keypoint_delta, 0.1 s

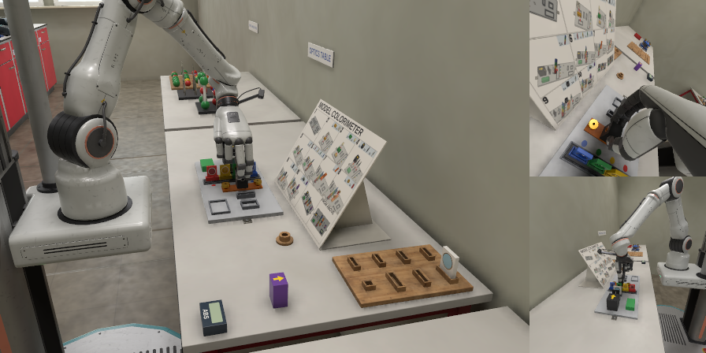R -74 521 1248, 0 100 1, 23 1 -97, 28, tips 22 42 177, 33 91 178, 9 91 178, -15 61 79, -31 60 72. Base. Camera 592, 0 40 92, 100 1 0

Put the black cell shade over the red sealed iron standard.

R500500500503501487497500513t500499500i500501500m500500499r500501500l501500500 B500500500
